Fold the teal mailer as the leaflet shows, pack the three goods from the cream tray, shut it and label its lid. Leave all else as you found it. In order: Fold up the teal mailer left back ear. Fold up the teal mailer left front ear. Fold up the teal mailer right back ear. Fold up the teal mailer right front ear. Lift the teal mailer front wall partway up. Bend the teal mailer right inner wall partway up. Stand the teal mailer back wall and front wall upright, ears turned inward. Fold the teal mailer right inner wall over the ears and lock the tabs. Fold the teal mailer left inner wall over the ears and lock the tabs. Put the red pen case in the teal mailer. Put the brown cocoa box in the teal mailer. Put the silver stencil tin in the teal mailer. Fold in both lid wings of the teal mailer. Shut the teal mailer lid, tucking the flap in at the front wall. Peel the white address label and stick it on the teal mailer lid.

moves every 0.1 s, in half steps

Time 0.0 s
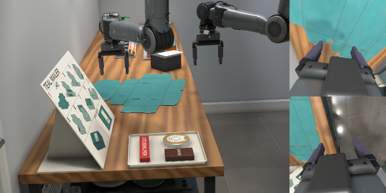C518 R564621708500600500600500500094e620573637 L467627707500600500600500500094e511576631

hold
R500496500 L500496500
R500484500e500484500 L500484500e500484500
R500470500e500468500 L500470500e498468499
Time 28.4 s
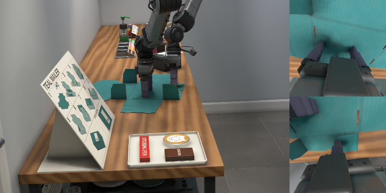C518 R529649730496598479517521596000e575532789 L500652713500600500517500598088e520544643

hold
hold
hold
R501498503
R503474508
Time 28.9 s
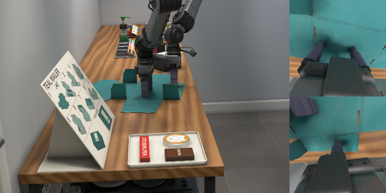C518 R529650730496598479517521596000e575533789 L500652713500600500517500598088e520544643

R504446520503500499500
R507430541510500498500
R516432554515500496500
R547450541512500497500
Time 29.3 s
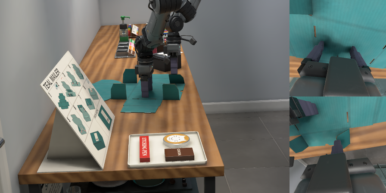C518 R531637738498599485517515597000e581526797 L500652713500600500517500598088e520544643

R575476519
R578508513504500500500
R559536520e505494507
R532562518e487514494
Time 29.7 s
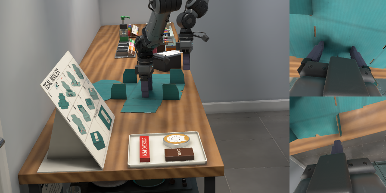C518 R546637742498599489518511598000e586522800 L500652713500600500517500598088e520545643

R508574515e477528482
R489540508e484520488
R484496506e496502503
R481472506e503492512
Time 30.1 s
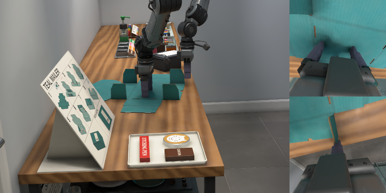C518 R546646743498599489518511598000e583525799 L500652713500600500517500598088e520545643

R477466507
R467466508502500501500
R457466510
R450470511
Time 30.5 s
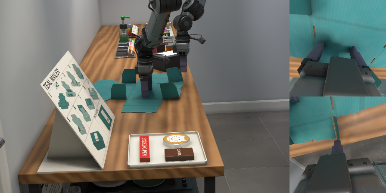C518 R542639744499599489517511598000e583523802 L500652713500600500517500599088e520545643

R446476510500500500500 L504516497
R440486509498500495500
R437494511498500490500
R436504513498500490500
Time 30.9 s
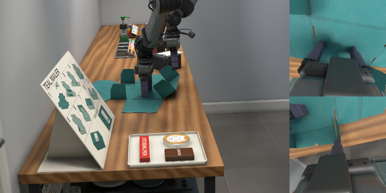C518 R531633746505599489518510598000e581525802 L499652713500600500517500599088e520544643

R440514513498500490500
R454522513500500491500
R471522510499498493500
R487522505498500495500
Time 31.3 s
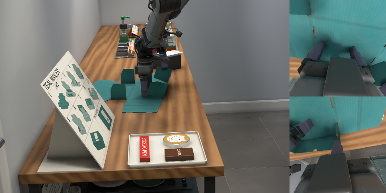C518 R521634748510599488518510598000e578529795 L499652713500600500517500599088e520544643

R498518504
R523506498502500505500
R550492493503502512500
R575484487502502514500
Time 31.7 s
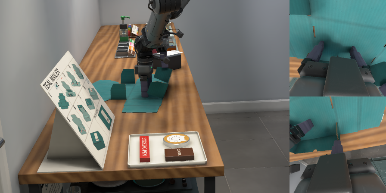C518 R523633748506599488518511598000e579528800 L500652713500600500517500598088e521545643

R577478493503500512500
R541480535505500504500e513470546
R499486580504500497500e505474549
R470496603504500495500
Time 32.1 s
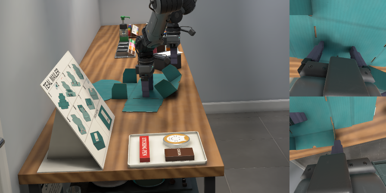C518 R531631752499600491518509598000e582521810 L501652713501600501519499598088e521545643

R508508460499500502500 L498498504503500499500
R524508414496500503500 L498498504
R515500452
L499502506502500501500
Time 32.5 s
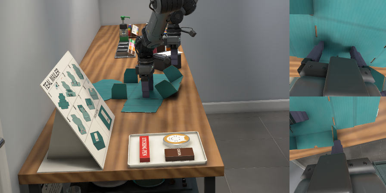C518 R532631749498600490518510598000e582523808 L501652712501600501519499598088e521544642

hold
hold
hold
hold
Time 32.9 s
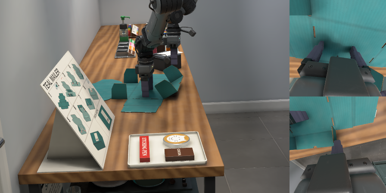C518 R531631750498600491518510598000e582523808 L500652714501600502519498598088e521544642

R486500551503500499500 L500504500499500502500
R472498600505500498500 L500508500
R463508622507500499500 L500512504499498502500
R458520613505500498500 L498516504
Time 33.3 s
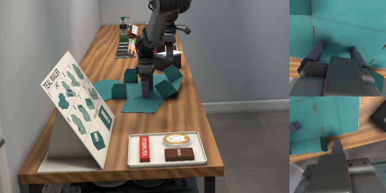C518 R527631764499600493518507598000e582519814 L500652713500600500519500598089e520545643

R454534609505500498500
R452546603507500499500
R461570581507500499500
R471584555504500500500
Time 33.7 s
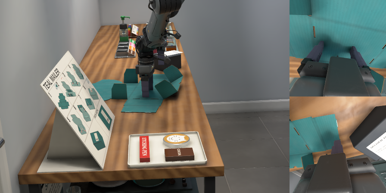C518 R517643788500600498518501598000e575524816 L500652713500600500518500598089e520545643

R489570523503500499500
R502542505
R504518495
R500504496
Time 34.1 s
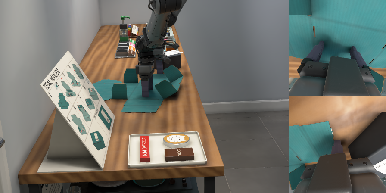C518 R516653791501600500519500598000e570529813 L500652713500600500518500598089e520545643

R497502492
R496500489
R497494488
R497482488
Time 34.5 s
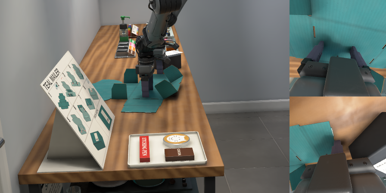C518 R516653790501600501519499598000e570529813 L500652713500600500518500598089e520545643

R497468483
R494458475
R492452465
R491452455
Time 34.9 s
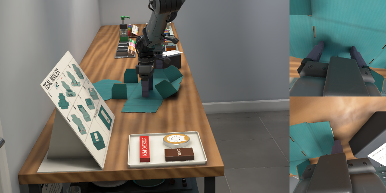C518 R515645788501600502519498598000e573526814 L500652713500600500518500598089e520545643

R489458444
R487468436
R487480431
R488488434
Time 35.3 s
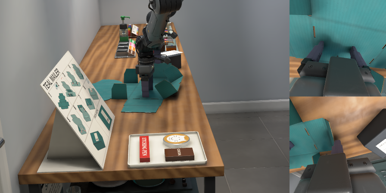C518 R513637777501600500518500598000e574526813 L500652713500600500518500598089e520545643

R488494438499500502500 L499516502
R485496444
R468478475497500501500
R446462507496500500500
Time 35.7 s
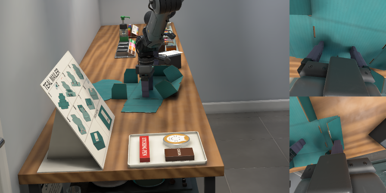C518 R509635766500600499518501598000e572530809 L500652713500600500518500598089e520545643

R422470509495500502500
R409490491
R403500484497500501500
R403502484496500500500
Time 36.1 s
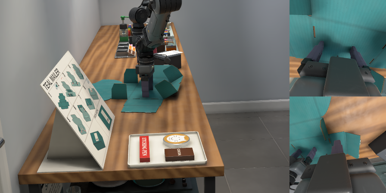C518 R490631765499600496518504598000e565537800 L500652713500600500518500598089e520545643

R403502484496500500500
R407504481495500502500
R423522480
R446546478496500500500e434522486
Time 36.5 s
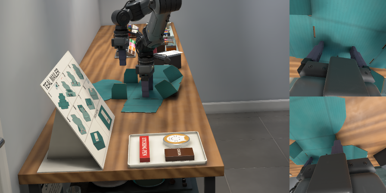C518 R472632761499600493518507598000e551544790 L500652713500600500518500598089e520545643

R473566482495500502500e449514495
R498574490
R509554495
R503524499
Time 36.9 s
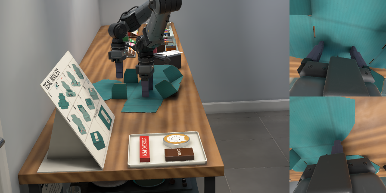C518 R468646758499600490518510598000e542547789 L500652713500600500518500598089e520545643

hold
R501500503498500499500
hold
R501500503500500500500
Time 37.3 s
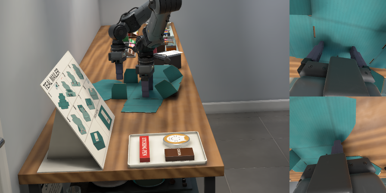C518 R468648757499599489518511598000e542547788 L500652713500600500518500598089e520545643

hold
hold
R501498507
R503494512
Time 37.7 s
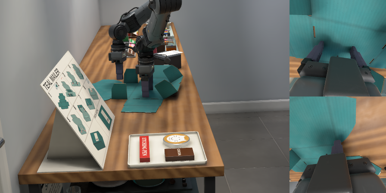C518 R468648757498599490518511598000e542547789 L500652713500600500518500598089e520545643

R509490509
R517484502501500503500
R519478498501500507500
R523476498502500510500
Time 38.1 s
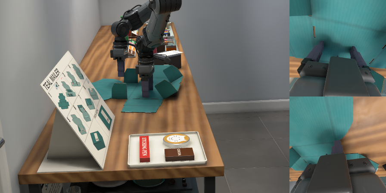C518 R470645758496599490518511598000e547545791 L500652713500600500518500598089e521545643

R530474497503500512500
R538472496504502515500
R543472494504502520500
R550474493504502520500
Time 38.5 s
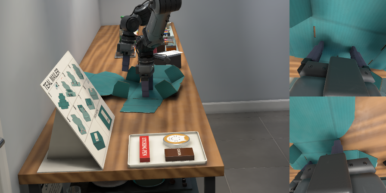C518 R475638758484598493518510598000e556541800 L500652714500600500519500598088e521545643

R558480490504502520500
R560486487503502521500 L498516499502500501500
R566496488502502519500
R568508488503502517500
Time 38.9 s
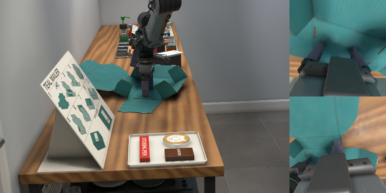C518 R485632756464593496518511598000e564535807 L501652714500600500519500598088e521545643

R562518490503500512500
R554526493504500506500 L501510498502502501460
R541532498504500502500 L506474496502518501460
R533534501503500499500 L512432494502542501460
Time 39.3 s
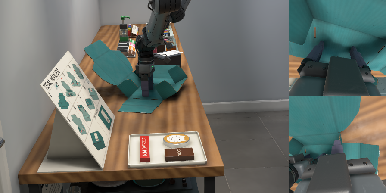C518 R493631754454589499518511598000e569533806 L501650714500600500524500597088e520544641

L519412489502566501500
L526418479500584500460
L531432468497590501461
L537444456497592501500
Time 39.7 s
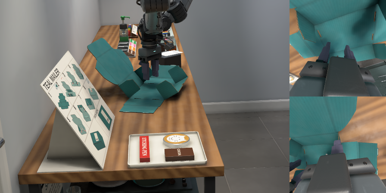C518 R494632754453588499519511598000e570532806 L505633711499600501573500569048e509541627

L544458441498592499500
L548474434498592499500
L546492433500588500500e420474468
L539502439500576500500e426478482
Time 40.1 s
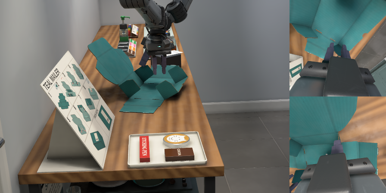C518 R494632754453588499519511598000e570532806 L513627700499600501599501514027e493535617

L525504457498550499500e455486492
L515502478498524499500
hold
hold
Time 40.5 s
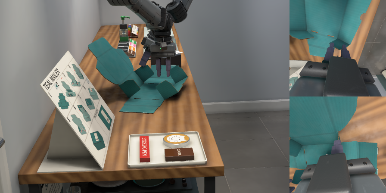C518 R494632754454589499519510598000e570532806 L518628692499600501598501482027e486533617

hold
hold
hold
L504500495
hold
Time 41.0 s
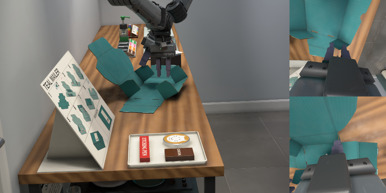C518 R494632754454589499519510598000e570532806 L518628693499600501598501482027e486534617

hold
hold
R515532496 L503502495501504498500
R522532495500500496500 L504502491501506498500
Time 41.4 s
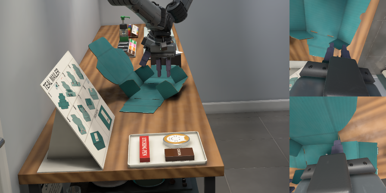C518 R495632754454589499519511598000e570532805 L518628692500600501598500481027e486533616

R530532492498502495500 L505502489500506500500
R533532492499502493500 L507502490498504499500
R534532494500504491500 L504502491498504499500
R533530496500504491500 L505502489500506500500
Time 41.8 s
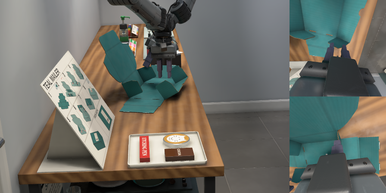C518 R499633753453588500521511597000e572532804 L519628690500600500597500478027e486533616

R533530496500504491500 L504502491500506500500
R535532497500504491500 L505502494500506500500
R533530496 L504502495
R528528498499502488500 L504502497
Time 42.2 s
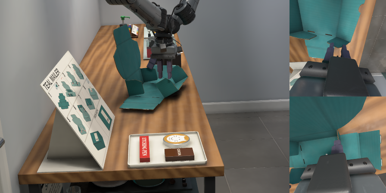C518 R503635752453588502524511597000e574531801 L519629689500600501596500474027e484533616

R520524501
R515522501498502490500
hold
hold
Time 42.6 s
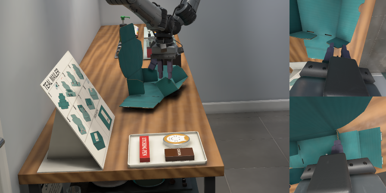C518 R505635752454589502525511596000e574531801 L519629689500600501596500474027e484533616

hold
hold
hold
L502500501
L501502503
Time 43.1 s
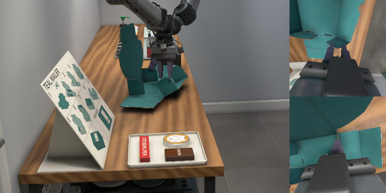C518 R505636751454589502525511596000e574531801 L519629689500600501597500474027e484533616

hold
hold
hold
L496502503
L493504505
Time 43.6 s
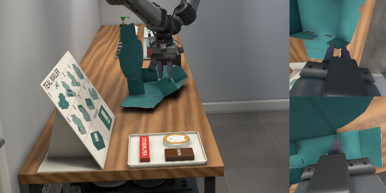C518 R505636751454589502525511596000e574531801 L519629690500600501597500474027e485533616

R504516500 L496512503
R505516498 L498518499
R506518501 L498518499
R508518502 L495512502
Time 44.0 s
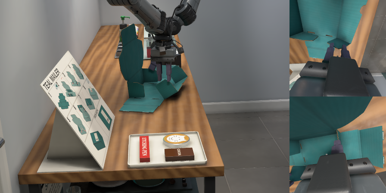C518 R505636750454589502525511596000e574532800 L518632690500600500597500474027e485534617

R506518505 L488506506
R506518505 L479504506
L471504506
L465506508
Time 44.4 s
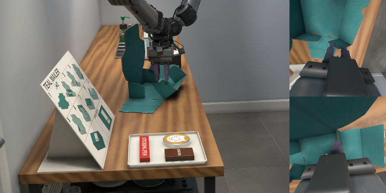C518 R506637750455589501525511596000e574532800 L516632691501600501596500474027e486533616

L463510508
L463514508
L465516508
L468516507
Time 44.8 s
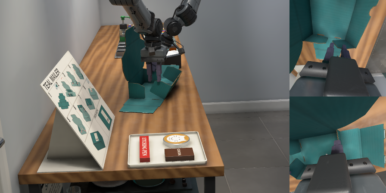C518 R506637750455589501525511596000e574532800 L508633693500600501596500474027e487534617

L471518506500500500500
L471518506
L471520506
L475520506
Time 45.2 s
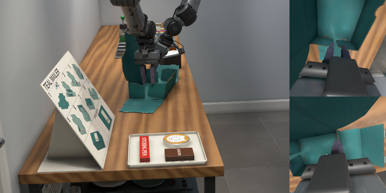C518 R506637750455589501525511596000e574532800 L502635695501600501597499474026e488535618

L486516502
L496512500
hold
hold
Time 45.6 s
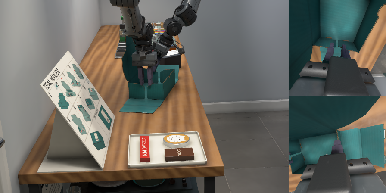C518 R506637750455589501525511596000e574532800 L499637695501600501597499474026e487535619

R517476537494500484500e506478556 L501512498
R535446570488498474500 L498514499
R547454605487498472500
R551486609486498473500 L502510501
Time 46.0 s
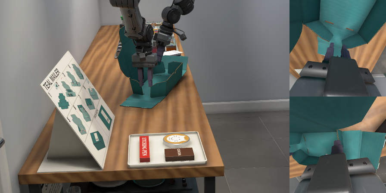C518 R514629765471595493525514596000e576522818 L499638696501600501596500474027e487536620

R549512610486498473500
R547532605486496473500
R537566580486496473500
R521586544485498475540
